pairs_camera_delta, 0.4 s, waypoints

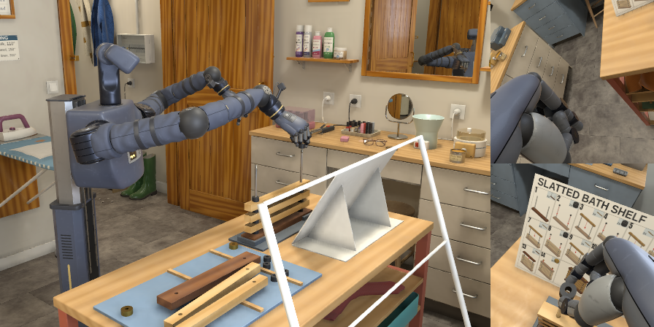R 194 -68 1826, 24 77 59, 83 15 -54, 7, tips 14 31 124, 15 61 125, 6 45 63, -10 43 56, -22 42 51. L -30 -171 2209, 3 97 25, -99 -2 17, 0, tips 21 -44 80, 17 -47 124, 6 -44 74, -10 -40 66, -22 -39 60. Base. Camera 687, 0 -97 -26

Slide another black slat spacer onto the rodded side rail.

R: position x=+1 y=+7 z=+3 rotation rx=+0.0 ry=+0.1 rz=-0.1 grip=-7 thumb thumb_x=+2 thumb_y=+14 thumb_z=-4 index index_x=+2 index_y=-14 index_z=-4 middle middle_x=+0 middle_y=+0 middle_z=+0 ring ring_x=+0 ring_y=+0 ring_z=+0 little little_x=+0 little_y=+0 little_z=+0 | L: position x=+0 y=+0 z=-1 thumb thumb_x=+0 thumb_y=+0 thumb_z=+0 index index_x=-1 index_y=-1 index_z=+0 middle middle_x=+0 middle_y=+1 middle_z=+1 ring ring_x=+0 ring_y=+0 ring_z=+0 little little_x=+0 little_y=+0 little_z=+0 | base forward=+0 left=+0 turn_left=+0.0
